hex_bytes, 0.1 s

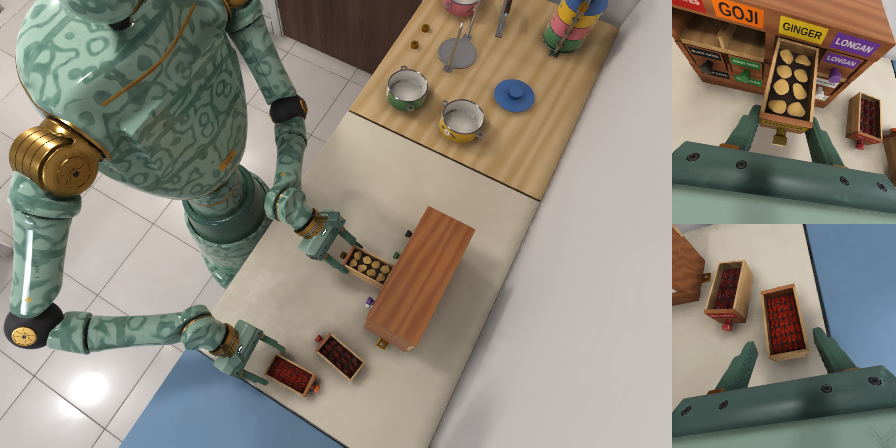R -176 1027 45, 64 70 -32, -45 0 -90, 72. L 10 962 281, 66 64 -39, -50 0 -86, 56. Base. Camera 1090, -2 93 36, 100 2 0

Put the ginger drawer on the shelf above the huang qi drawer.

80080080080080080059682C80880B7F67C97F5965800800800
